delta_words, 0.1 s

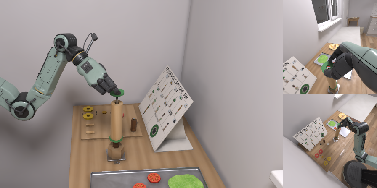R -73 506 1008, 63 74 22, 34 0 -94, 20, tips 19 28 149, 20 81 150, 8 53 79, -13 50 70. Camera 1643, 3 46 89, 100 -6 0

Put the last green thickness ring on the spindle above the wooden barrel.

R right 1 down 1 near 1 close 15t500506499i501495499m500500500r500500500
